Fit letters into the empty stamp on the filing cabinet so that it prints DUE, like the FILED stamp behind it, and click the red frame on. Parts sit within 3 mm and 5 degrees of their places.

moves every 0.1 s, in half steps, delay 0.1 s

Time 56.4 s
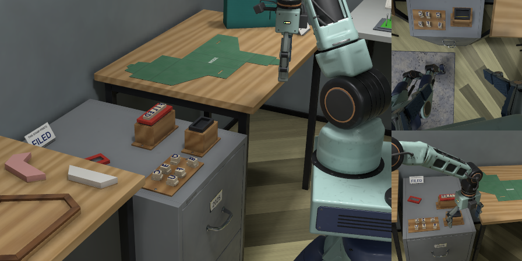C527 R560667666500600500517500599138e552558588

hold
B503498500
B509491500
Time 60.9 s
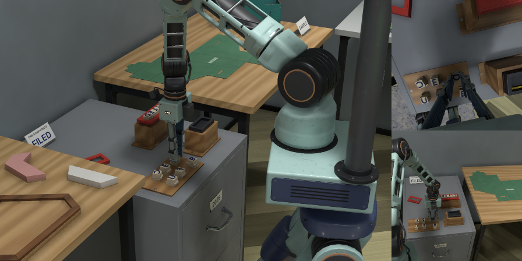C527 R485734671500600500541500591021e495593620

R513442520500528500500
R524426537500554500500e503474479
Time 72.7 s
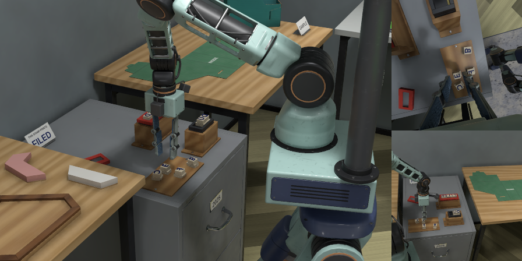C527 R478726658500600500589500455035e482594596

R500500500
hold
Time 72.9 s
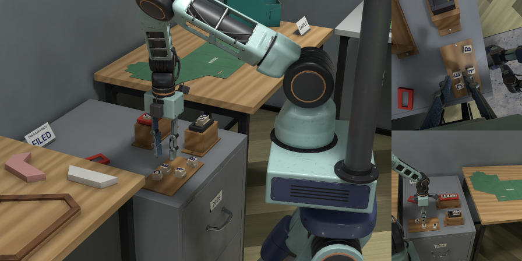C527 R478726658500600500589500455035e482594595

R500502500
R500520500500502500500
R500538498
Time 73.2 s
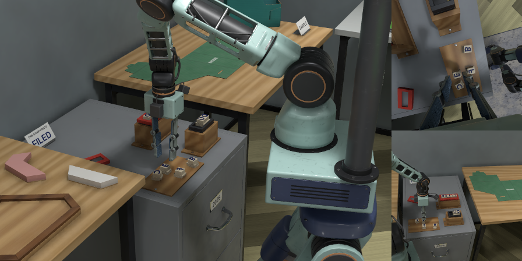C527 R478726658500600500589500455035e482594596

R500538500
R500528502500500500482
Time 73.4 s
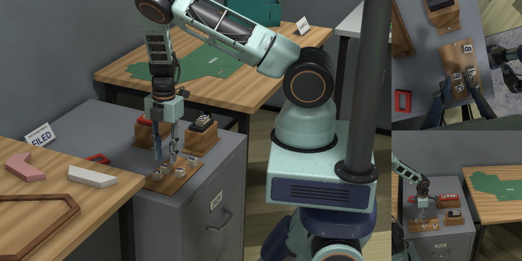C527 R478731657500600500589500454035e481598598

R500518500
R500510500
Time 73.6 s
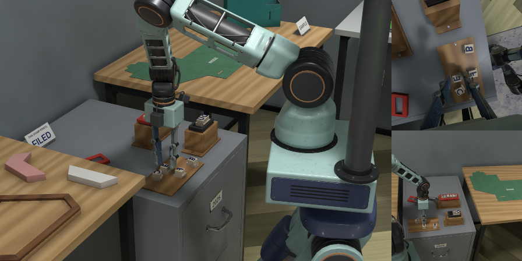C527 R478733658500600499589499454035e481599598

hold
R500500500
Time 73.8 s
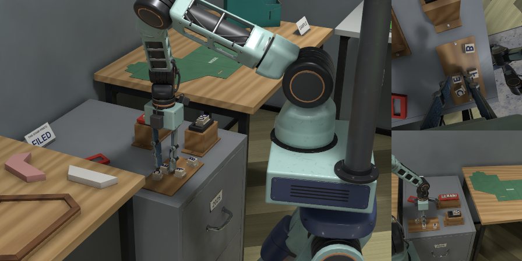C527 R478735658500600499589499454035e481600599

hold
hold
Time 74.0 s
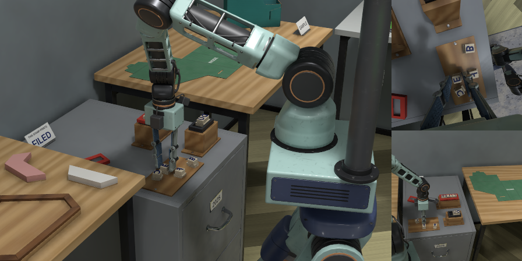C527 R478735658500600499589500454028e481600599

hold
hold
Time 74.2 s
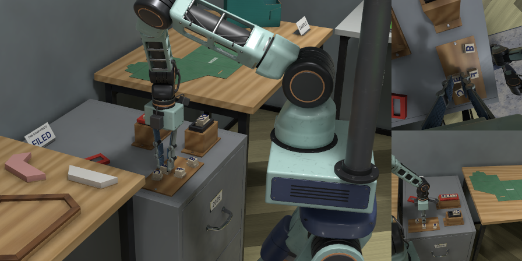C527 R478735658500600499589500454021e481600599

R505490507500482500495
R511480517500460500500
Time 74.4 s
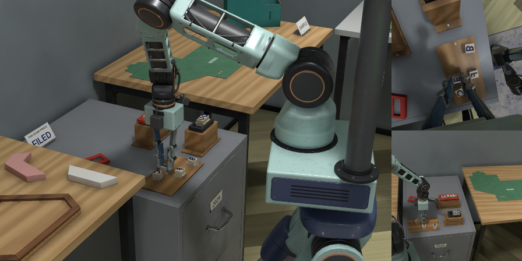C527 R478735658500600499589500454021e481600599

R518466528500432500500
R522454535500408500500e531460530
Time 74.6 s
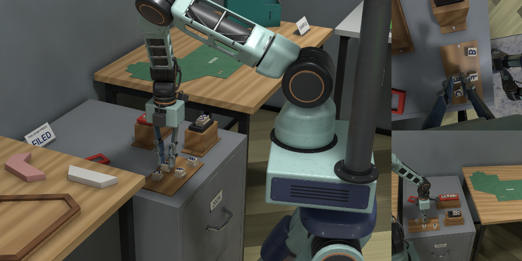C527 R479733659500600500595500468021e482598600

R524448539498398500500e537456533
R526448541498396498500e542456534
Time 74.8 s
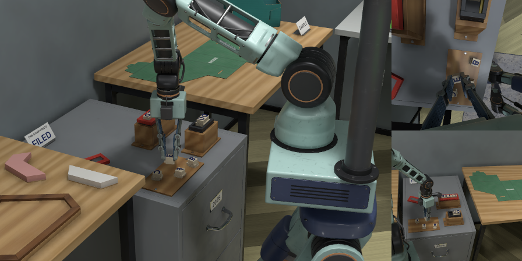C527 R481728663500600500600500501021e486593604

R527450542500394498500e544458534
R524454541500394500500e544462534
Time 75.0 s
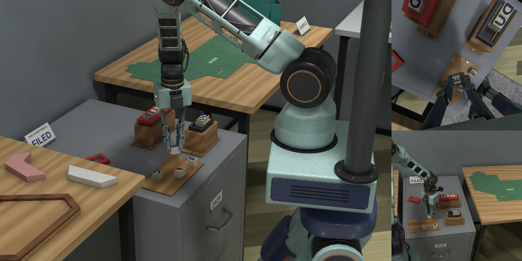C527 R484722668500600499592500540021e490588608

R525464543500394500500
R527478542500394500500
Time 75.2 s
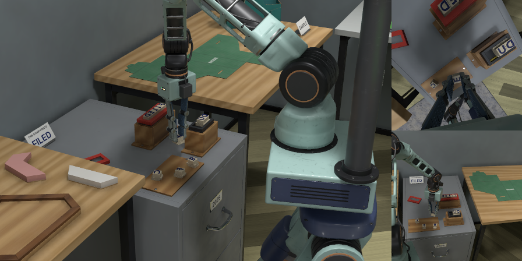C527 R488715673500600500560500580021e498582614

R526488541500394500500
R524490541500394500500
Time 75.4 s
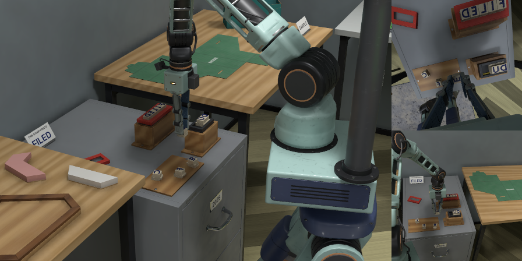C527 R490714677500600500534500594021e501581616

R524492541500394498500e541494540
R524492541500394500500e540496538
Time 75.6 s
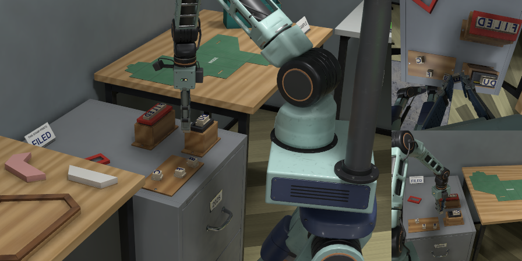C527 R493713682500600500484500599021e508579624

R526494541500394500500
R526494539500402500500
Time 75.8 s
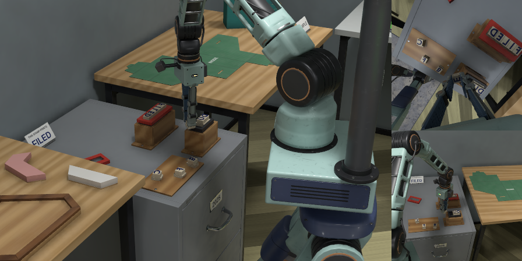C527 R495712686501600500455500589021e510579626

R519494530500422500500
R511496519500448500500
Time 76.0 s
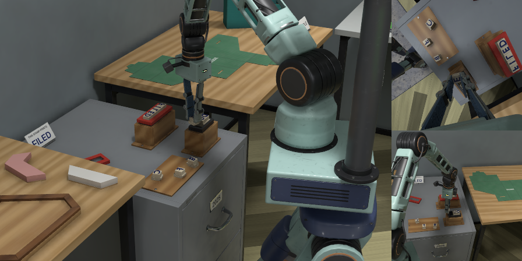C527 R498711690500600501425500566021e516579630

R505498509500474500500
R503500504500492500500
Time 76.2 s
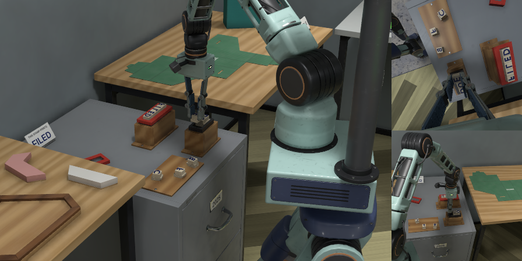C527 R500711693500600501413500549021e519579633

R500500500
hold
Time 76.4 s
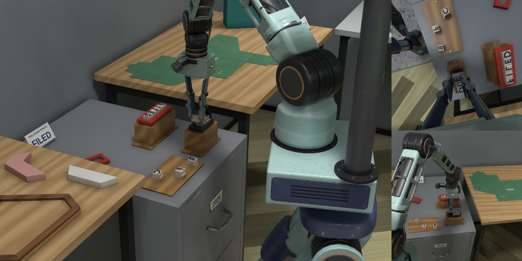C527 R500711693500600501411500545021e519579633

hold
hold
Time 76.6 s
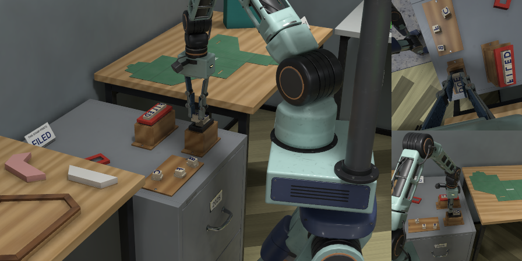C527 R500711693500600501411500545021e519579633

R505510505500500502500
R508518511498498502500
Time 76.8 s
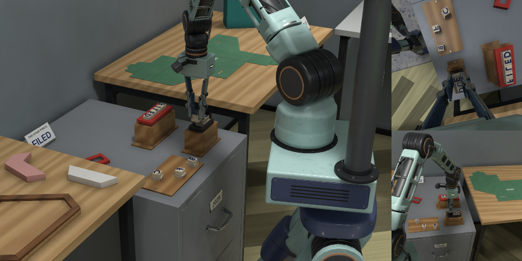C527 R500711693500600501411499545021e519579634

R505520509
R503518506
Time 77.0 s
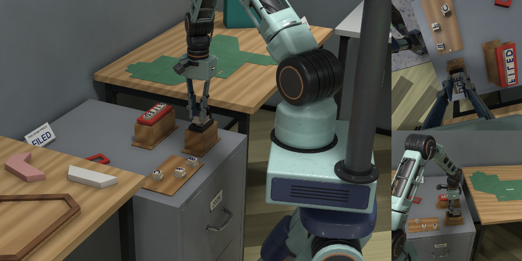C527 R501713694499600500411499545021e520580635

R503514504
R500512502
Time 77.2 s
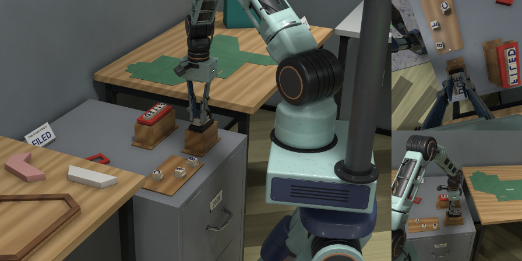C527 R501715695499600500411500545021e520582636

hold
R496504501
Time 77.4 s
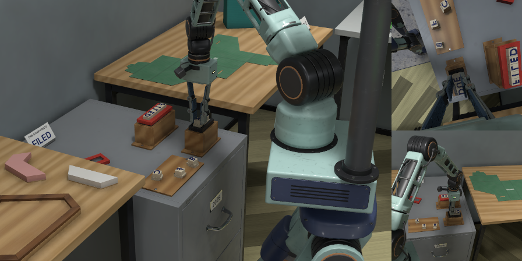C527 R501716695499600500411499545021e520583637

R496506501
R498508500
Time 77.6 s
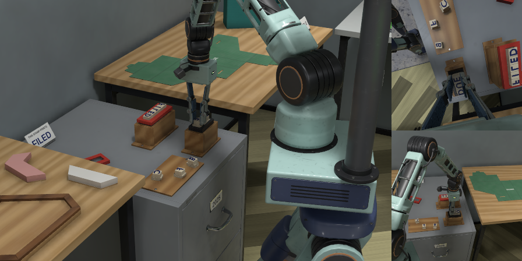C527 R501717695499600500411499545021e520583637

R500510500
R502510500
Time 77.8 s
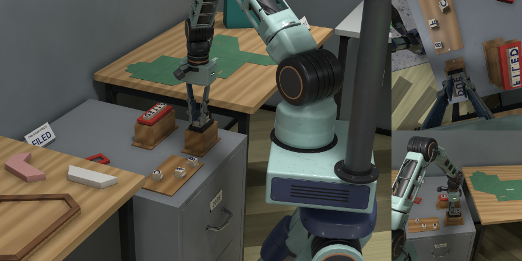C527 R501717695499600500411499545021e519584637

hold
hold
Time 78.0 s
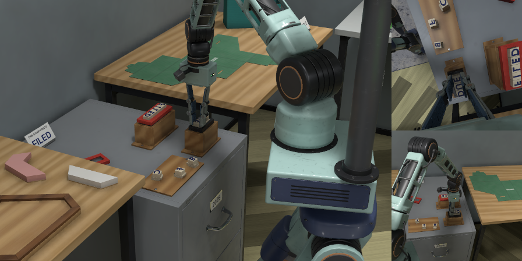C527 R501718695499600500411499545021e519584638

R500504500500500500514
hold
hold
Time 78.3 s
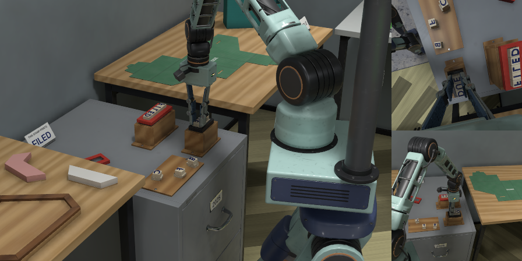C527 R501718695499600500411499545021e519584638

hold
R502500498
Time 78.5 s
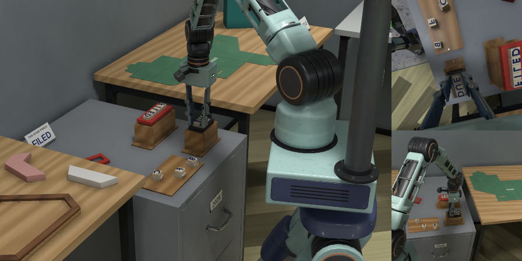C527 R501719695499600500411499545035e519584638

hold
R500500500
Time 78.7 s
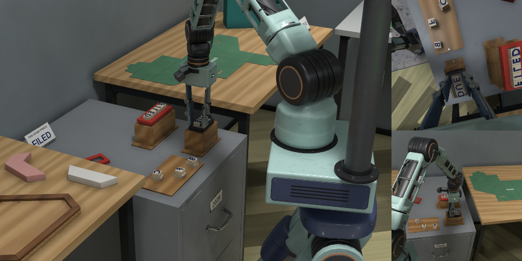C527 R501719695499600500411499545035e519584638

hold
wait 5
R498480498
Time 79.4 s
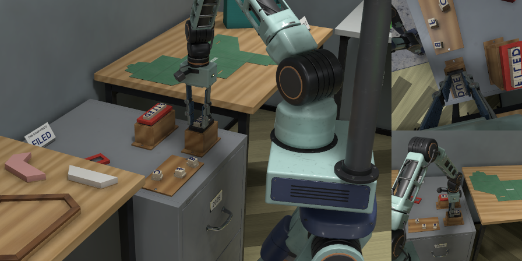C527 R501719695499600500411499545035e519584638

R491462497500502500500
R468454491500506500500e483480470
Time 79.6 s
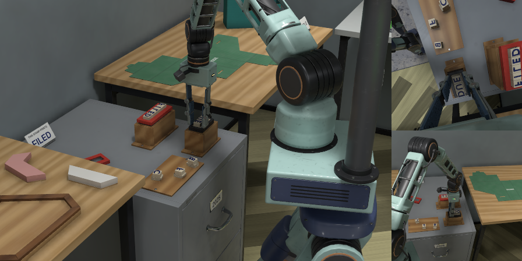C527 R501717695499600500411499545035e520583637

R441458483500510500535
R411476473500514498500
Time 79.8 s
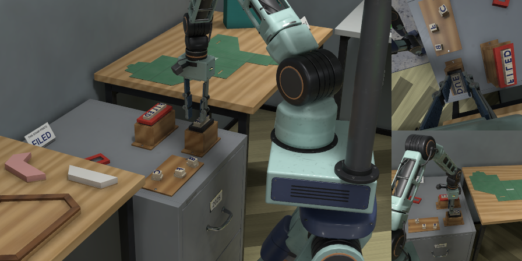C527 R496711694499600500412499547035e516580632

R392498466500518498500
R381520463500520500500
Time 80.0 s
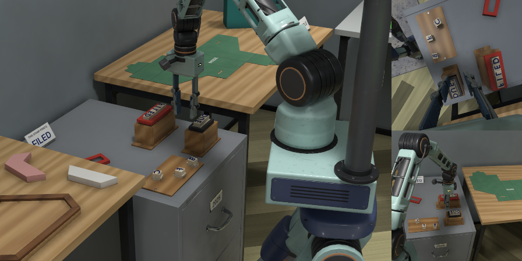C527 R489709691499600500414499551048e514581630

R381534463500520500500
R383542463500518500500
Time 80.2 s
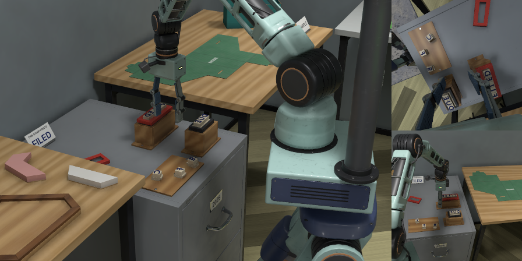C527 R475710687500600500418500558071e507584627

R381546463500518500500e434568476
R383546463500520502500e437572473
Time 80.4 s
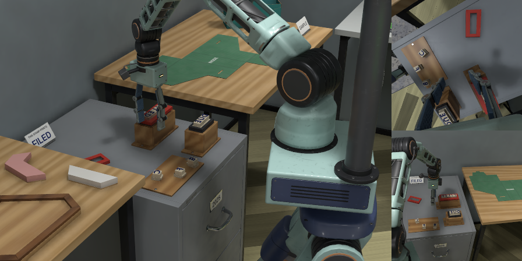C527 R462715683500600500423500563070e499591625

R385548463502520502500
R387546464502518502500
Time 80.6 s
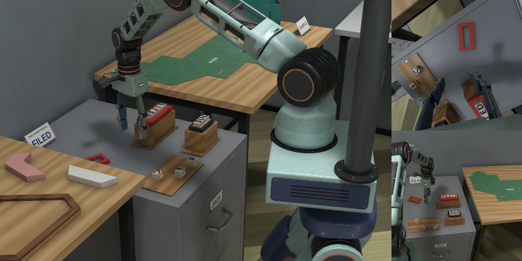C527 R449720679500600499428501569070e492599622

R390544466500518502500
R413534475500514502500
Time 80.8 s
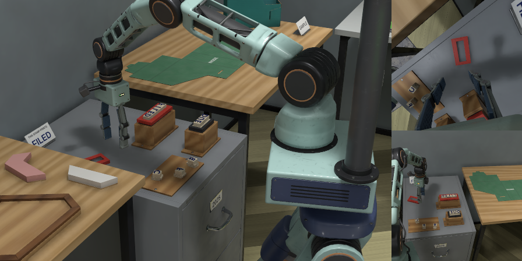C527 R437725675501600500433500574070e486609620

R445524484500508502500
R473510494500504502500
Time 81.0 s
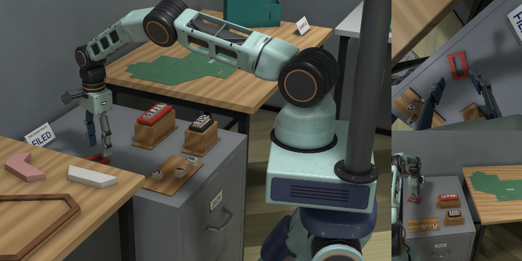C527 R425730671501600500438501578070e483622618

hold
R500500502
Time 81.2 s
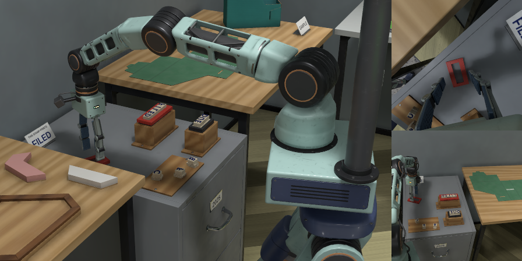C527 R423731671501600500439501579070e483624618

R500500502500500502500
hold
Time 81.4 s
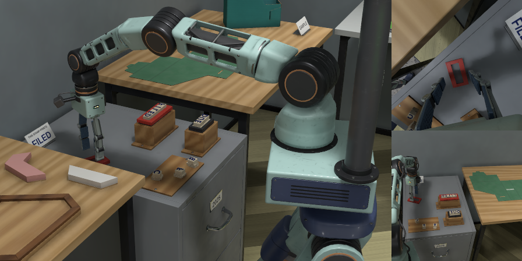C527 R423731671500600500439500579070e483623619

R500502500
R498518500
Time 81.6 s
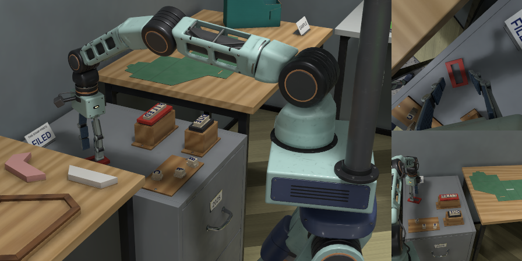C527 R423731671500600500439500579070e483623619

R496534503
R498536502
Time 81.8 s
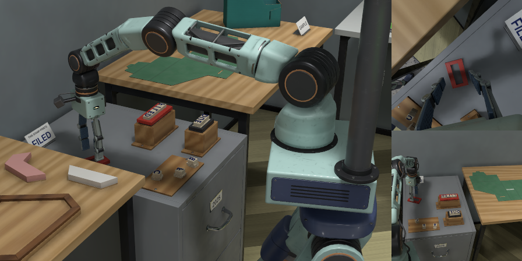C527 R423732671500600500439500579070e483625619

R500526500500500500474
R500516500
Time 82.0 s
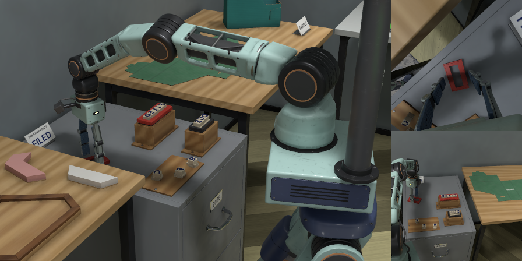C527 R423737671500600500439500579070e483629620

R500508500
R498502500
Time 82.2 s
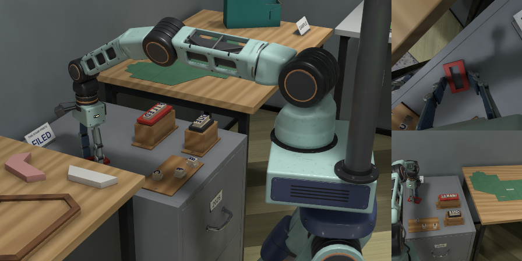C527 R423739671500600500439500579058e483630620

hold
hold
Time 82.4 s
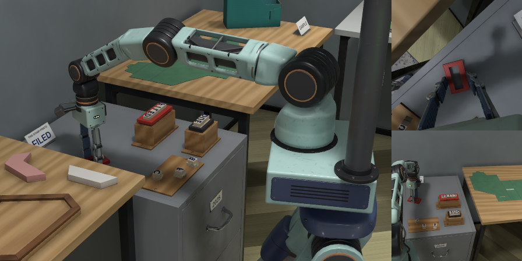C527 R423739671500600500439500579053e483631620

R517488506500496500500
R541472514500494500500
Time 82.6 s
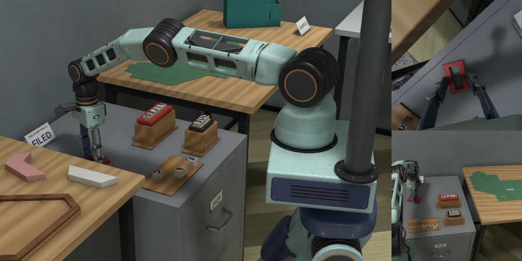C527 R423739671500600500439500579053e483631620

R568448522500490502500
R589432529500486500500
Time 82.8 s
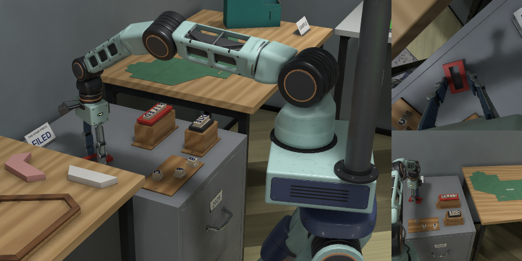C527 R427736673500600500437500578052e483624620

R600424533500484498500e537394506
R604424533498484498500e544406510
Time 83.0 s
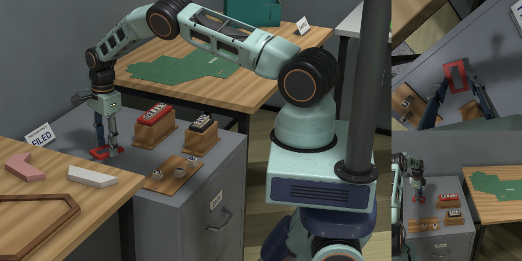C527 R436729676499600501433499574052e487611621

R604426535498486498500
R604430535497484496500
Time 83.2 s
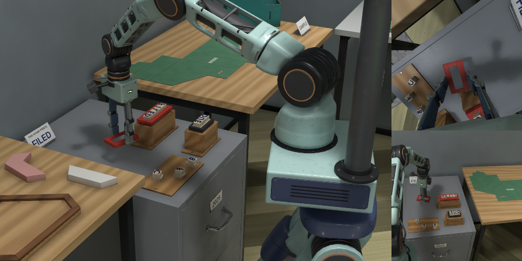C527 R450718680499600500427499569052e495595622

R604442535499484496500
R602456535500484498500
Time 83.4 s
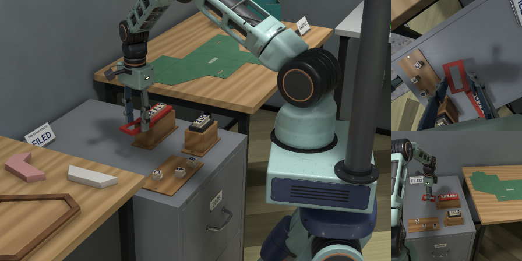C527 R459712683499600500424499565052e498591623

R602482533500484498500
R602504533500484498500
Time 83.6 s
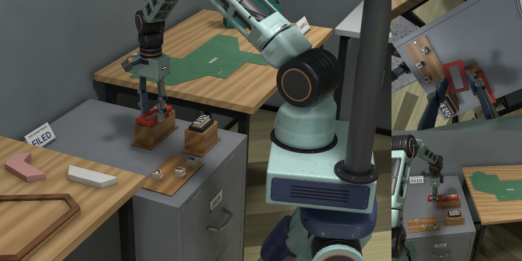C527 R473707688499600500419499559052e507583627

R604518535498484498500
R600520533498486500500e542498534
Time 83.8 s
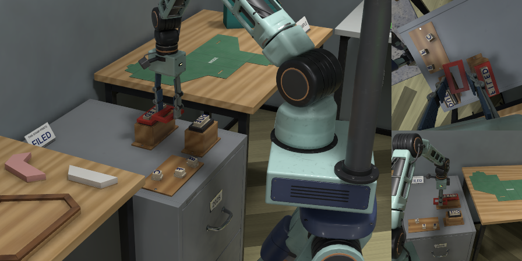C527 R482708690500600500417500555052e510582628

R583522526500486500500e532500527
R564520521502488498500
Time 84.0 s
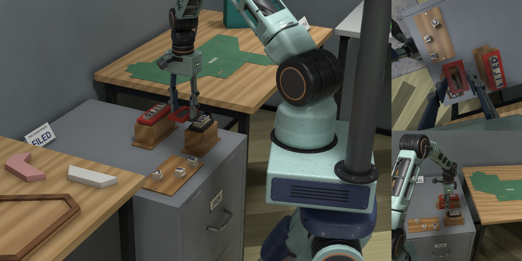C527 R493710694499600499414500551052e515582633

R536516513500492498500
R513510506
